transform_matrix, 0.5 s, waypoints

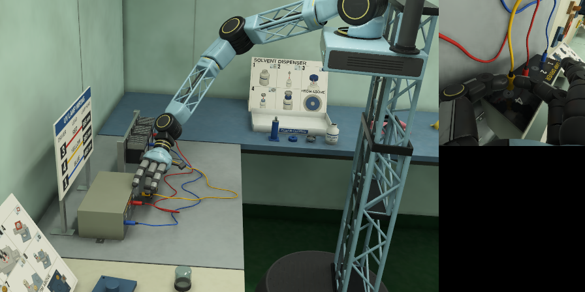R 709 328 43, 5 80 -60, -9 60 79, 6, tips 0 -17 158, 30 92 177, 0 12 160, -30 92 177. Camera 289 1747 898, 12 -91 -41, -99 -15 6
matrix: -0.995 -0.088 0.054 0.709 -0.010 0.602 0.799 0.328 -0.102 0.794 -0.599 0.043; gripper: 0.006; thumb: 0.000 -0.017 0.158; index: 0.030 0.092 0.177; middle: 0.000 0.012 0.160; ring: -0.030 0.092 0.177

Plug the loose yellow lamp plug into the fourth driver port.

matrix: -0.995 -0.087 0.055 0.724 -0.009 0.602 0.798 0.328 -0.102 0.793 -0.600 0.041; gripper: 0.000; thumb: 0.000 -0.009 0.153; index: 0.030 0.094 0.176; middle: 0.000 -0.003 0.152; ring: -0.030 0.094 0.176
